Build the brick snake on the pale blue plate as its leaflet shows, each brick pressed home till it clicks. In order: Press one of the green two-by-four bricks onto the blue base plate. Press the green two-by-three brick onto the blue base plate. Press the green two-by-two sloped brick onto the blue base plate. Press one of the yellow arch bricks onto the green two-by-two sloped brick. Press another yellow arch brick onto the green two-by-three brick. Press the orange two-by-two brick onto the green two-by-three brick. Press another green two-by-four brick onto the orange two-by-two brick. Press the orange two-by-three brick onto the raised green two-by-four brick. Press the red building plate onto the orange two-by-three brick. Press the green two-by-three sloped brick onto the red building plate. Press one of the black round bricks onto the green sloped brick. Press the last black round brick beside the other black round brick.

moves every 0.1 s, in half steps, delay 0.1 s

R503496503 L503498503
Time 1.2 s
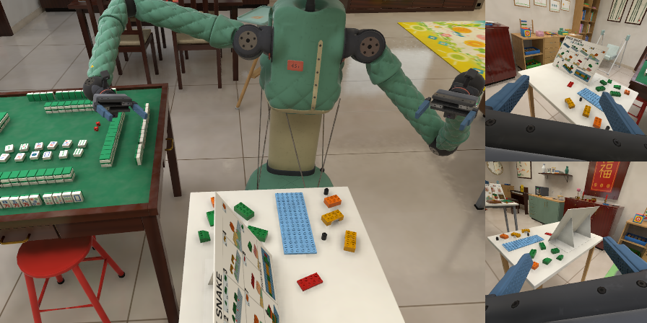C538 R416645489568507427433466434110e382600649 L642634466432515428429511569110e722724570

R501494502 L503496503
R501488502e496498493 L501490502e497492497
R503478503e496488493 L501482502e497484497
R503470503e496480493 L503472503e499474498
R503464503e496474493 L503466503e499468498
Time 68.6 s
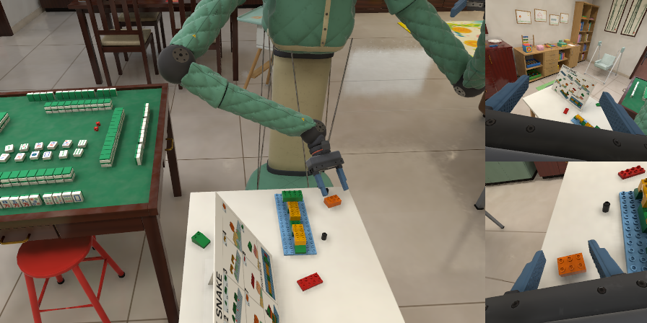C538 R580701463529557423406501465067e453610514 L643562466432515428429511569110e722652570

R498498501
hold
hold
R498518501498498501497
R498538501498496501493
R498544504500496500500
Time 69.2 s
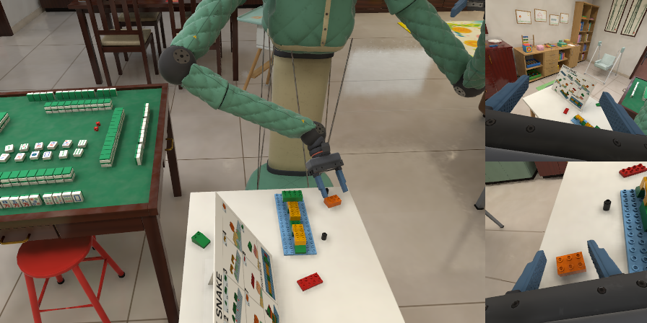C538 R580704463529557424407500464060e454611514 L643562466432515428429511569110e722652570

R498538504
R500524503
hold
hold
R498496501500500500460
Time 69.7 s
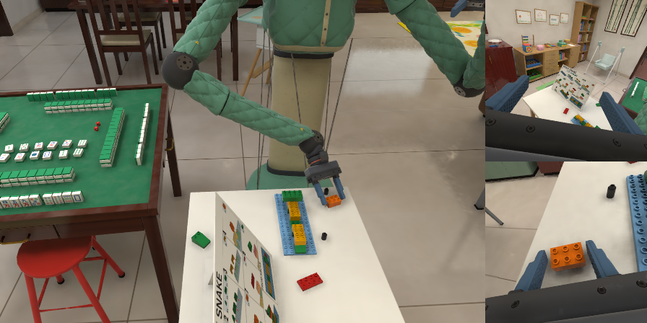C538 R580711463531557424407500463060e455616515 L643562466432515428429511569110e722652570

R498496501500500500460
R498498501500500500460
R498498501500500500490
R497492503500498500490
R496468501500496500490e495476491
R492440499499492498500e480452488
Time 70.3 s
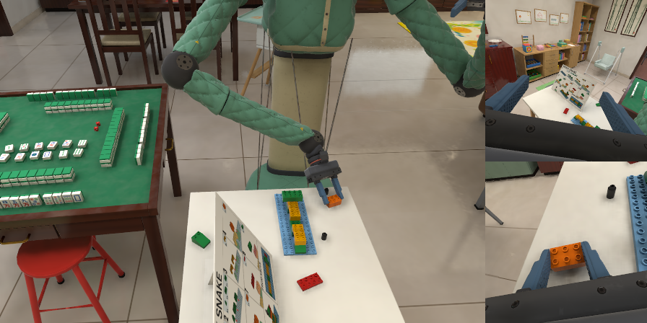C538 R580710463531558424407500462046e455615515 L643562466432515428429511569110e722652570

R480428498500480500500
R469436500500468500500
R465448498500462500500
R463462500502460499500
R463470500502460499500
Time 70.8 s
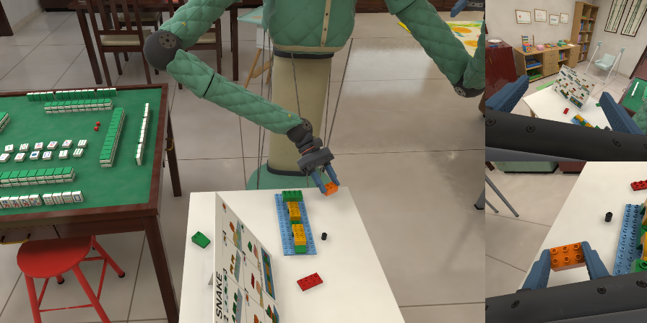C538 R574695463546557432418499443046e442597515 L643562466432515428429511569110e722652570

R462474498500460500500
R462476498500460500500
R463480502500460500500
R459480501500460500500
R459484501502462499500
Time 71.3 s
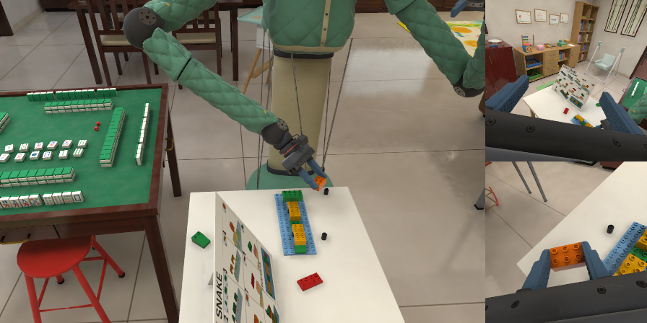C538 R565688462568557454444500417046e430583520 L643562466432515428429511569110e722652570

R459484501502460499500
R459486501500460500500
R459486501500460500500
R460490502500462500500
R457496502500462500500
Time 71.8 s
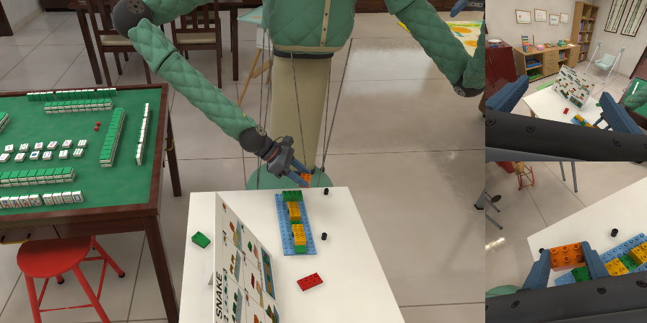C538 R554685462580557481477500403046e423579525 L643562466432515428429511569110e722652570

R460508502500464500500
R472528500500474500500
R486542502500486500500
R494528502
R497508503
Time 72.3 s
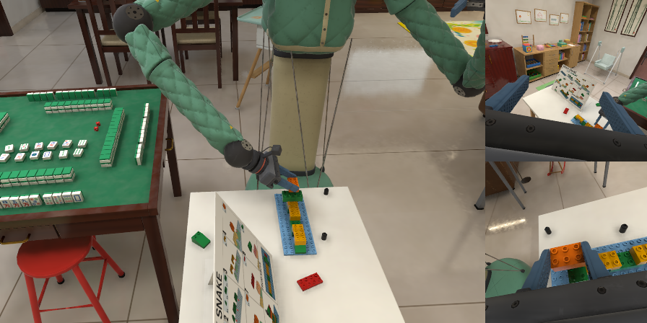C538 R546690462582558503504500400046e422585527 L643562466432515428429511569110e722652570

hold
R500496503
hold
hold
R500502500500498500500
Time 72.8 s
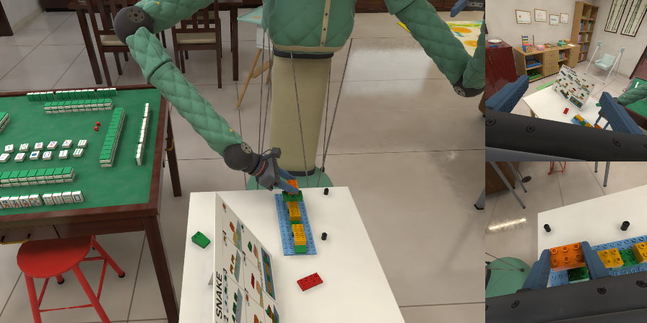C538 R546692462582558503504500400046e422586527 L643562466432515428429511569110e722652570

R500506500
R498506501
R497504503
R498502504
hold
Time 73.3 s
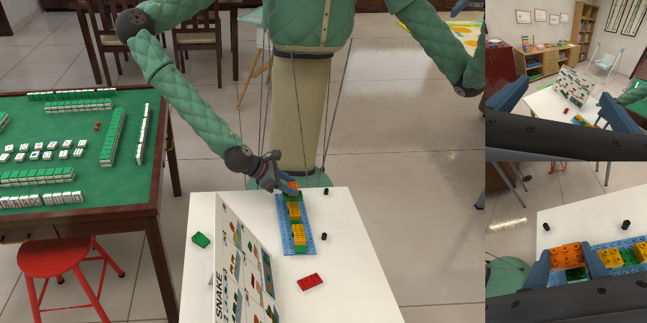C538 R546693462582558504505500400046e423587526 L643562466432515428429511569110e722652570

R498500501
R498502501
R498506501e512510493
R498512504e514510491
R498516504501500502500e515512490
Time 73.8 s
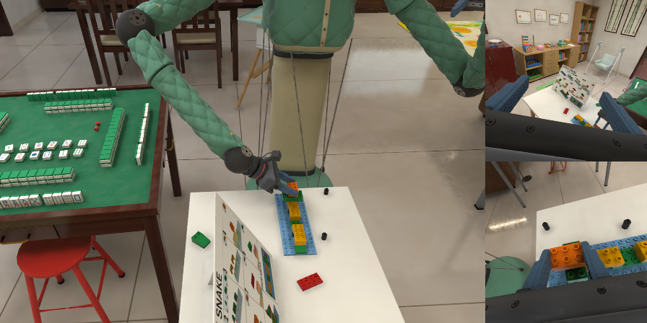C538 R546694462582557504505500400046e423587526 L643562466432515428429511569110e722652570

R498516504e515512490
R498514504503500503500e514512491
Re514512491
hold
hold
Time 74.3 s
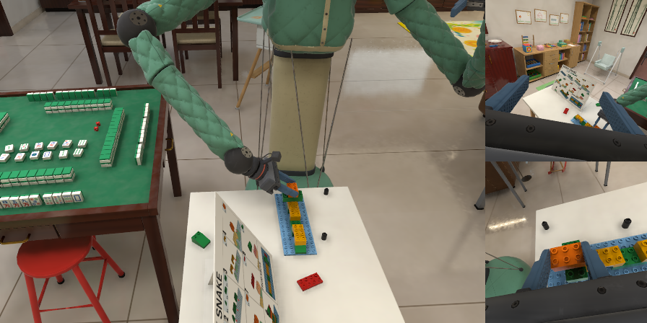C538 R546695462582558504505500400046e424588526 L643562466432515428429511569110e722652570

R498508504501500502500
R498502501500500500511
R498500501
hold
hold
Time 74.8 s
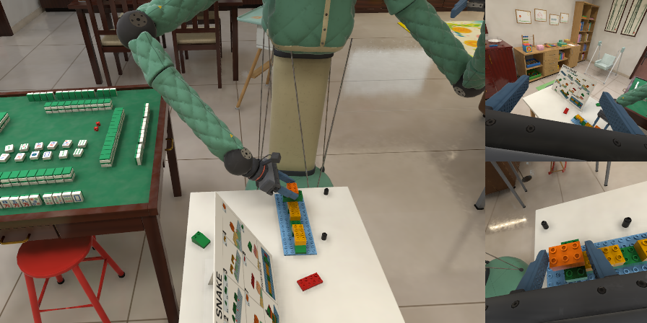C538 R546696461582557504505500400057e424588526 L643562465432515428429511569110e722652570

R498490504
R499466498500502500500
R501444486499506498503
R504450458499520496500
R509474433501532492507e509522498
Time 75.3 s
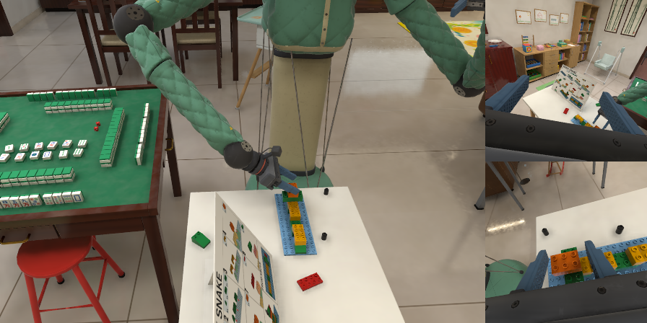C538 R546687459582557500501500400059e422584526 L643562466432515428429511569110e722652570

R509492420499536490500e516538494
R509500417497538490503
R506506417498538491500
R506508417498540494503
R506510417499540498500
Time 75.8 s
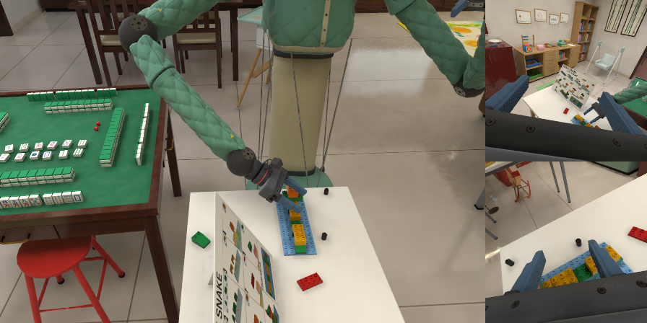C538 R549687436582550472467501406071e424592526 L643562465432515428429511569110e722652570

R506510417498540501503
R505510418501540504500
R502512418504540507503
R503512422506538510500
R503514425510536512503
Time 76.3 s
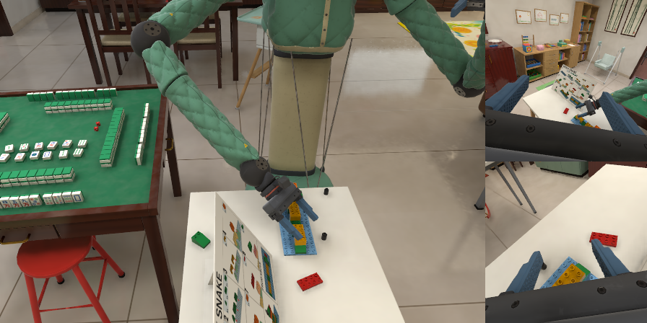C538 R550691414565554446436501423076e435593518 L643562466432515428429511569110e722652570

R499512428513536513500
R498512432514536514503e623434429
R499514433514534514500e638434434
R497518434516534513500
R496528446513528510500
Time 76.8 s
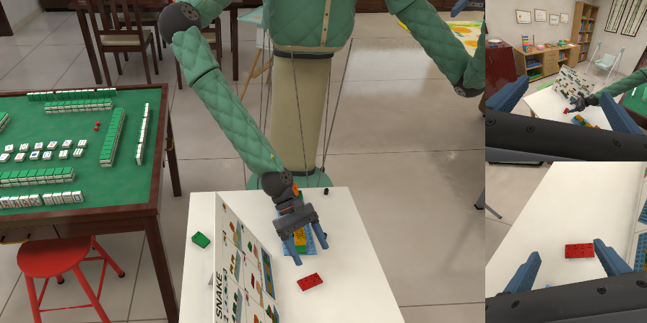C538 R551696394540567437415501447082e461576501 L643562466432515428429511569110e722652570

R499534464508520506500
R497524484
R495504497500504503500
hold
hold
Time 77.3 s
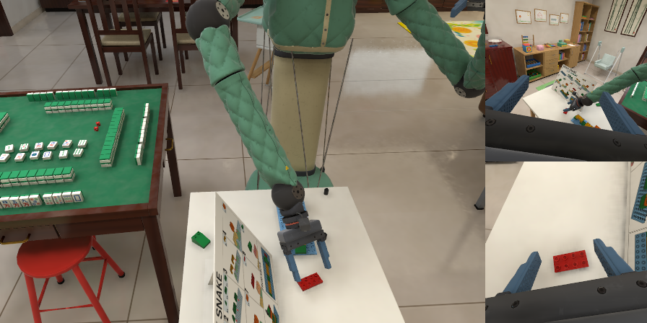C538 R551702387529571437409500458082e480572495 L642562466432515428429511569110e722652570

hold
hold
R500518503500500500497
R497538503502500499494
R495546504
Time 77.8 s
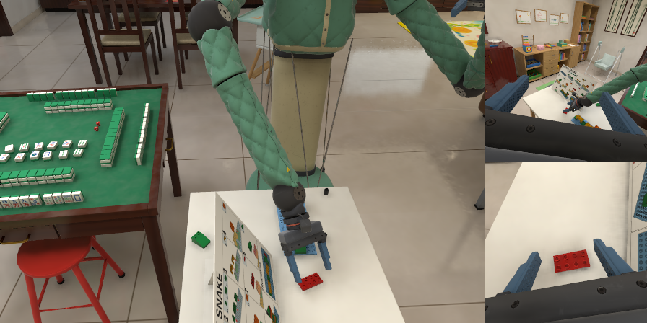C538 R551705387529572437409500458082e482573495 L643562466432515428429511569110e722652570

R495538504
R498524504
hold
R498496504
R497498505500500500460
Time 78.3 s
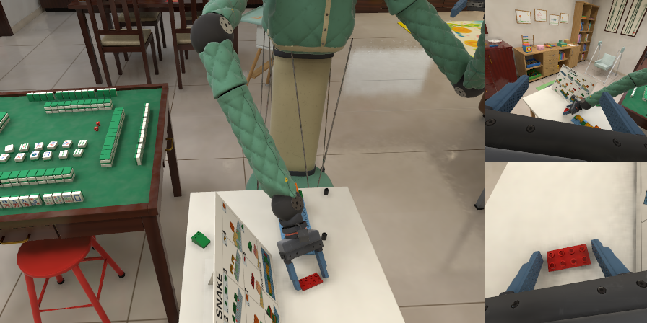C538 R551712387530572437409500458076e483581495 L643562466432515428429511569110e722652570

R497498503500500500460
R497498503500500500460
R498498504500500500460
R498498504500500500490
R497498503500500500490
R498492504500500500490
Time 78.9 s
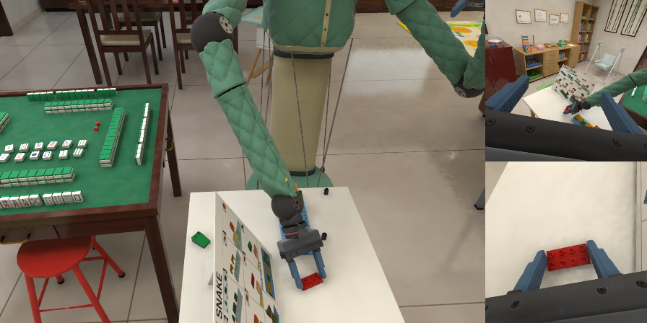C538 R551712387530572437409500458063e483581495 L643562466432515428429511569110e722652570

R498468510500498500500
R496442517499494498500
R496432539498486491500
R498438564496478483500
R497446575492470478500
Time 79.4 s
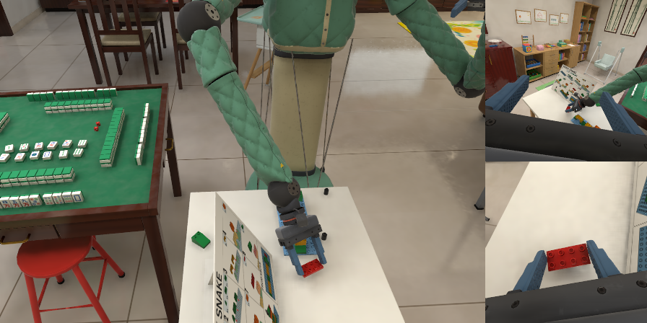C538 R551701393537570439413503452063e474574497 L643562466432515428429511569110e722652570

R497454578491466479500
R499462577490466482500
R500468575492464484500
R499474577493462488500
R496474576494460492500
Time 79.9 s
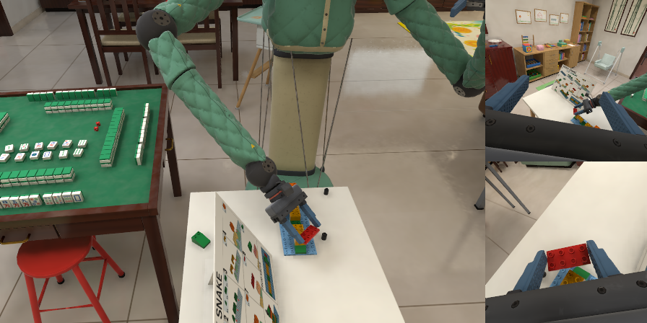C538 R551690413564558449432511427063e443583511 L643562466432515428429511569110e722652570

R495476575493460495500
R493480576496460498500
R493480576497460503500
R495478575496460508500
R492480577497462513500
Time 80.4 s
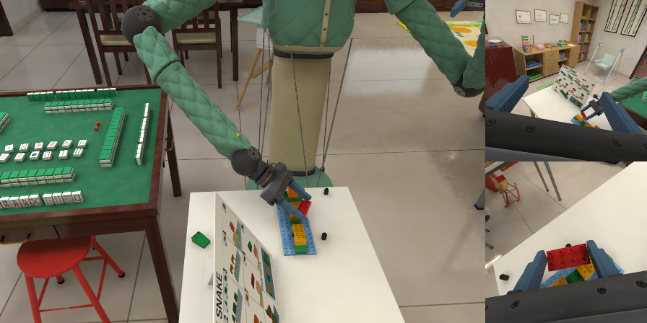C538 R549685433578556472462507408063e430583520 L643562466432515428429511569110e722652570

R490480579497462515500
R489482580496464517500
R488484583497466518500
R487494584498468520500
R487508581498472520500
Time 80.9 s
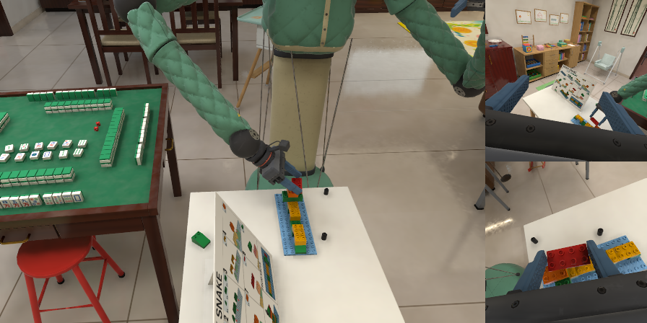C538 R547681454575566495493501400063e428566519 L643562466432515428429511569110e722652570

R491528555500482513500
R496542527501490504500
R498534510
hold
R497498503
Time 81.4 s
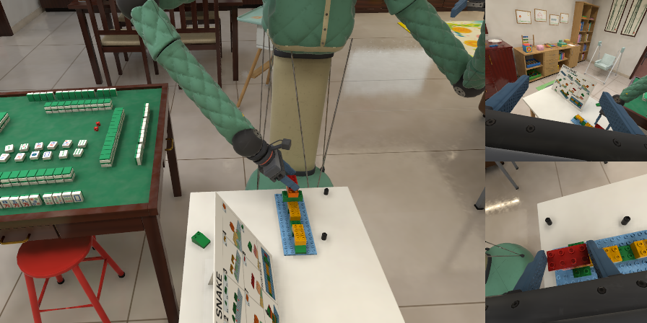C538 R546688464570572503505500400063e431563517 L643562465432515428429511569110e722652570

hold
hold
hold
R501504502
R501508502498500501500
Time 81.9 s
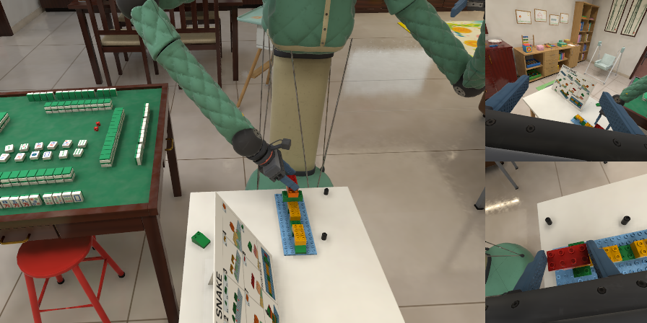C538 R546688464570572503504500400063e431563517 L643562466432515428429511569110e722652570

R501506502
R498502501
R498502501
hold
R498500501e514510491
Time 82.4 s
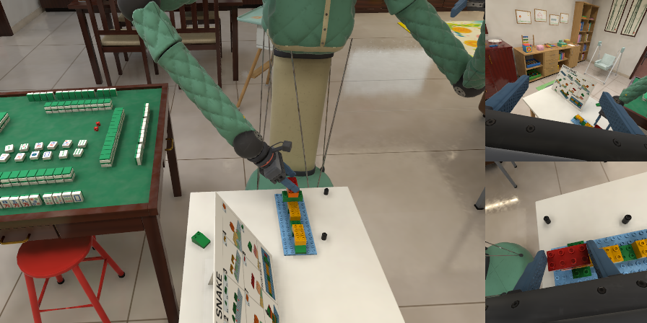C538 R546690464569572503505500400063e432564516 L643562466432515428429511569110e722652570

R497502503 Le495500494
R498508504501500502500
R498514504
R498516504
R498518504501500502500
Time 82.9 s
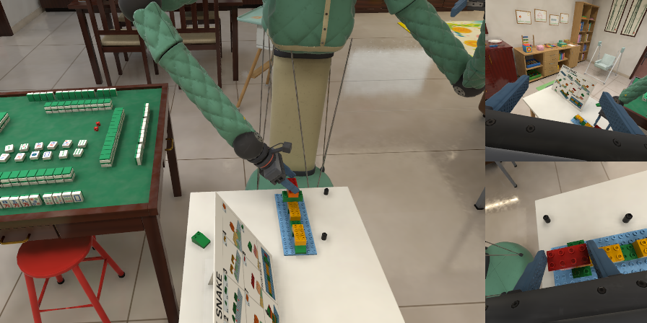C538 R546691464569572503505500400063e433564516 L643561466432515428429511569110e722652570

R498516504
hold
hold
hold
R500506503
R500500503500500500510
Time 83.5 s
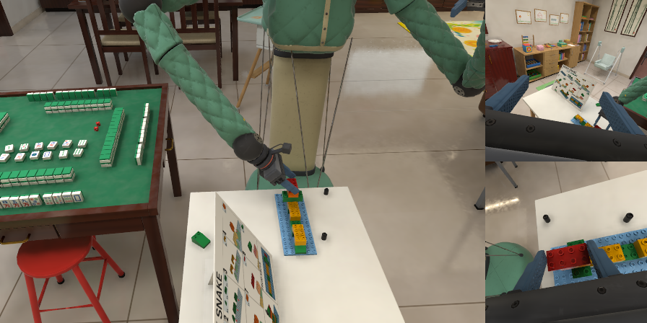C538 R546692464569572503505500400063e433566516 L643562466432515428429511569110e722652570

R500498503
hold
R500492503
R498490504
R494468502498502501500
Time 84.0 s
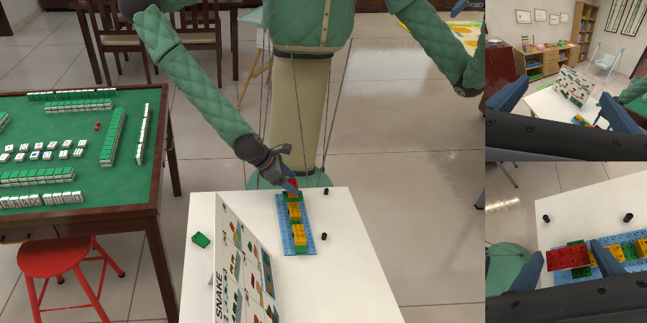C538 R546692464569572504505500400073e432566516 L643562465432515428429511569110e722652570

R487450497500506503500
R468454490499518506497e495450504
R449476485501528507500e498450504 Le496502493
R439492480501534510500e504454502
R439504480502534512496
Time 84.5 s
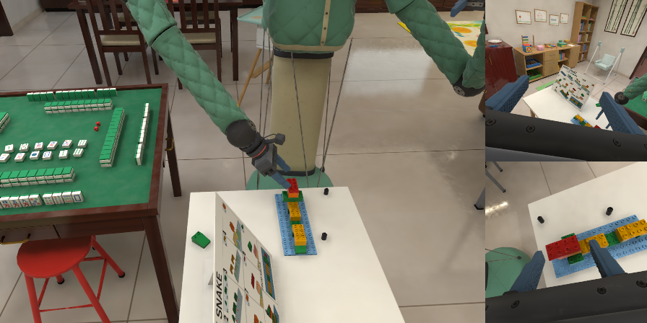C538 R538683461566575493489500401070e430553518 L643562466432515428429511569110e722652571

R438506479502534512500
R439512483503534510500e507482496
R450510487502528509500e500496500
R461506491502520506500e494510502
R470504492501516504500e494514502
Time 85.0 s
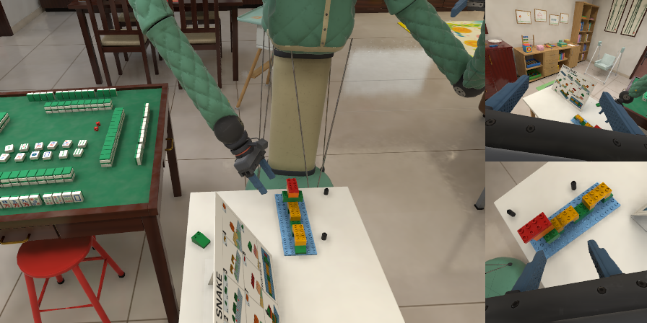C538 R524686456554581477461500408066e431544519 L643562466432515428429511569110e722652570

R472504492501514504497e496514501
R471506493502516506496e493516504
R469504494502518506500e484524508
R468506496504520505500e475532513
R466506494504520505500e472536516
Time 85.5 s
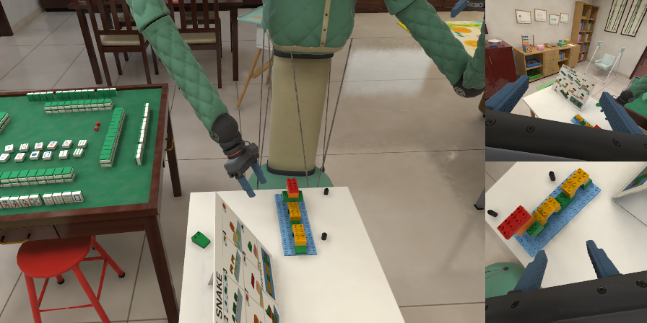C538 R516688453547584472448501415062e429543520 L643562465432515428429511569110e722652570

R454510492502524506500e455556530
R443512488504532507495e438576547
R437514487506536508500e442582546
R436514486506536508500e455578543 Le496498498
R438510484506534508500e467570535
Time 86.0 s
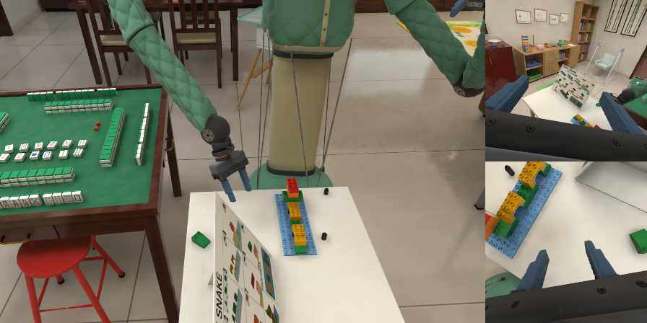C538 R501691449533588465426501432057e414558532 L642561466432515428429511569110e722652570

R437518487508534506496e473572533
R439512483508534506500e487548519
R439520489508534506500
R451530491507528505500
R465536493504520502500
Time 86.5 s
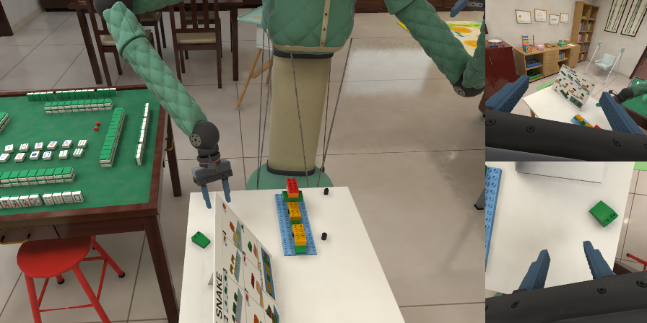C538 R484697445516592464409500459053e406572541 L642562466432515428429511569110e722652570

R482526497
R493510501501504502500
hold
hold
hold
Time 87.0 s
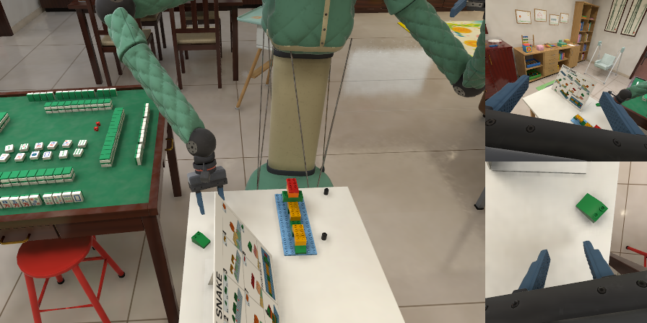C538 R481702444513593465406500466053e407575541 L642562466432515428429511569110e722652570

hold
R495494488499488498500
R491490474499476498500e519488476
R488486463500470500500
R487484456500464500500
R484486459500462500500
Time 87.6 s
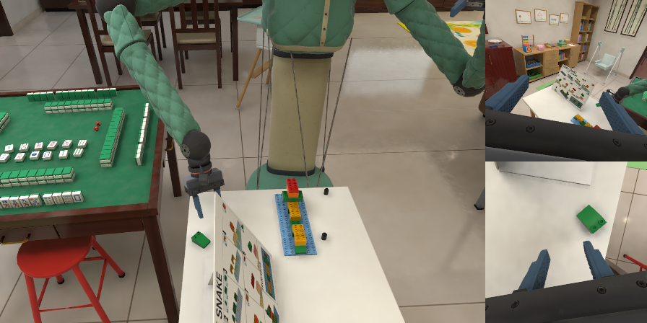C538 R479700439518593467412500452053e409572538 L642562466432515428429511569110e722652570

R485484457500462500500
R485486457500464500500
R485492460499464498500
R486510467497470500500
R489528478498480501500
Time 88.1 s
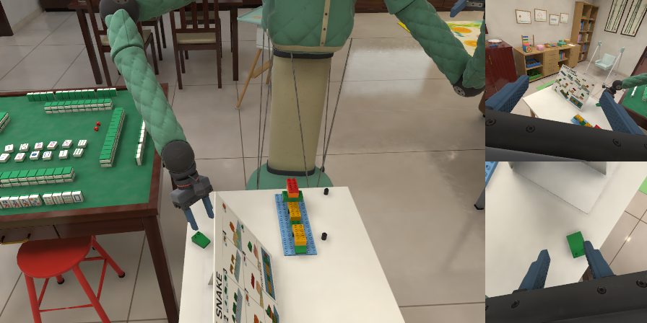C538 R475698427529593476434501425053e411577536 L642562466432515428429511569110e722652570

R495520491500490500500
R499504498
hold
hold
hold
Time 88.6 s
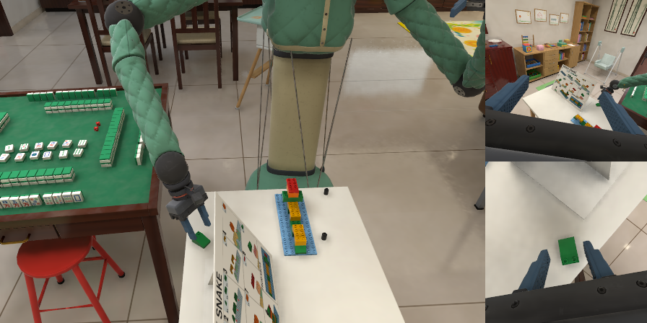C538 R474702423531593479442501419053e414583534 L642562466432515428429511569110e722652570

hold
R501516502498500501495
R500536503498500501491
R500542503
R500538503
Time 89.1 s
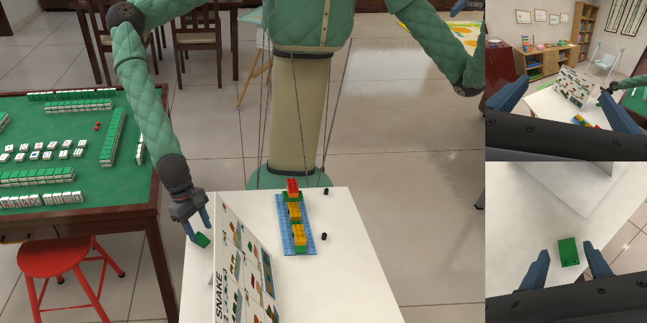C538 R474706423530593478442500419045e415585534 L643562466432515428429511569110e722652570

R500522503
hold
hold
R501496502500500500460
R500496500500500500460
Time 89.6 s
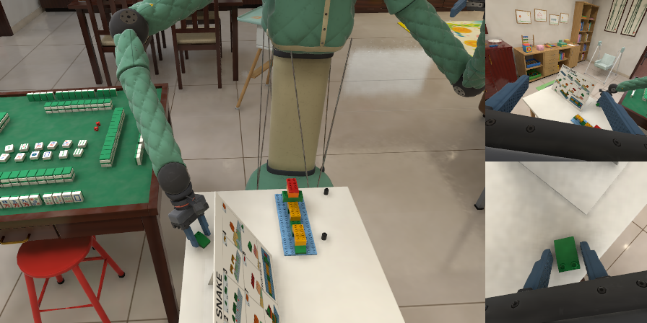C538 R474712423530593478442500419044e416589533 L642562466432515428429511569110e722652570

R500498503500500500460
R500498503
R500498503500500500490
R500498503500500500490
R500492503500500500490
R504468505500496500500e507488489
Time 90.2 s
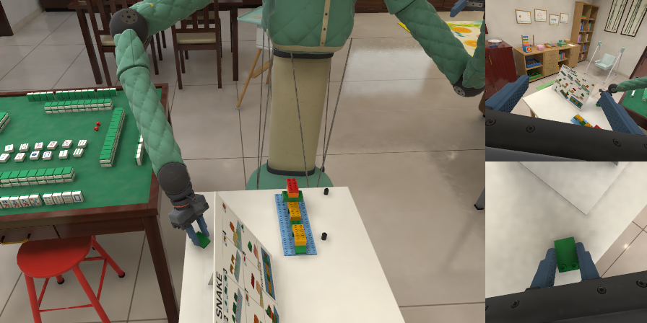C538 R474712423530593478442500419031e417589533 L642562466432515428429511569110e722652570

R512442508500490500500e499474493
R526434515500478500500
R539446525500468500500
R545458525500462500500
R545468525502460499500
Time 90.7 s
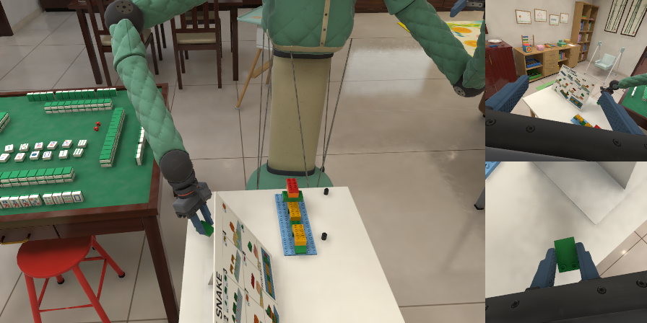C538 R479700426533593482454499411031e414582534 L642562466432515428429511569110e722652570

R546474527502462499500
R543478527500462500500
R543478527500462500500
R541480528500462500500
R543482527500462500500
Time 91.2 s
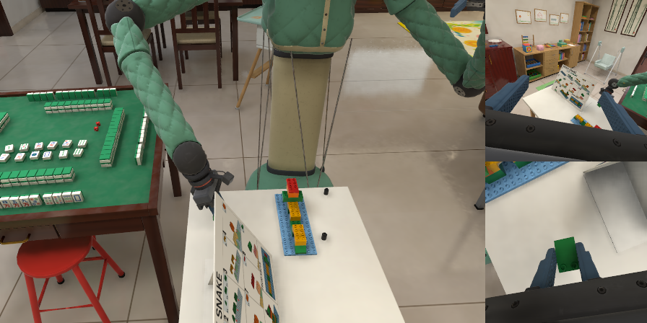C538 R491693433537593496489500401031e415582533 L642562466432515428429511569110e722652570

R543482527500462500500e528504474
R543484527502462499500e531506472
R543484527502460499500e529506476
R540484526500462500500e531506472
R540482526500462500500
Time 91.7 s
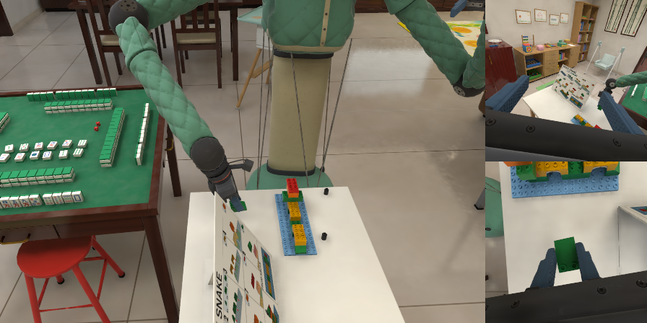C538 R503690439536593510526500403031e419581529 L643562466432515428429511569110e722652570

R540484526500462500500
R540482526500462500500
R540484526500462500500
R537484526500462500500
R537484526500462500500
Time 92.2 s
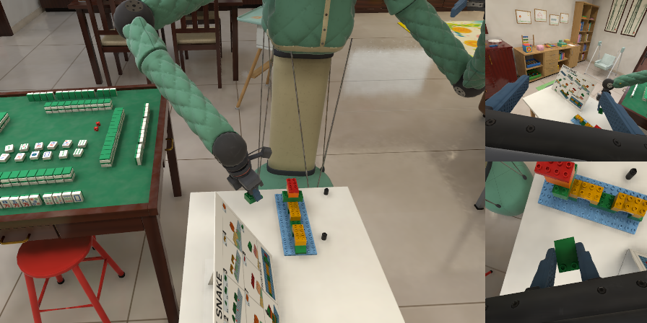C538 R514686446531593521558500419031e425580523 L643562466432515428429511569110e722652570

R539484525500462500500
R540484526500462500500e543496467
R539484525500462500500e541498471
R536484525500462500500e542500470
R537484526500462500500e542498470
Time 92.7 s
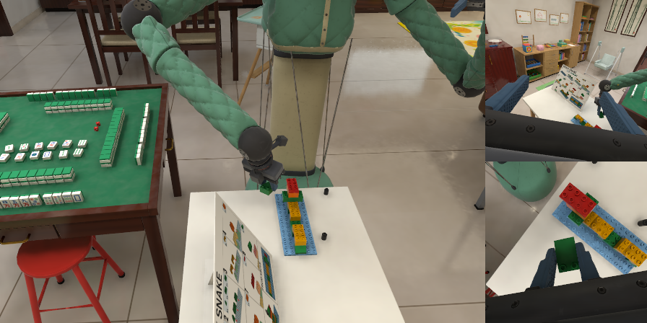C538 R525682452521593531583500445031e432578518 L643562466432515428429511569110e722652570

R537484526500464500500e544504471
R538484523500462500500e545506473
R538488523500462500500e547502472
R537494526500462500500
R538500523500462500500
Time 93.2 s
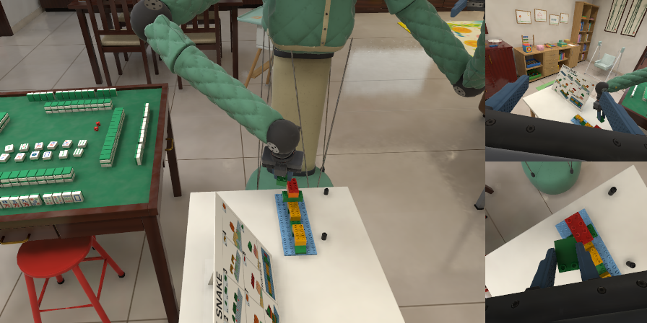C538 R536679459508593536598500478031e441576511 L643562466432515428429511569110e722652570

R535510520500466500500
R524528516500476500500
R511540509500488500500
R501530504500496500500
hold
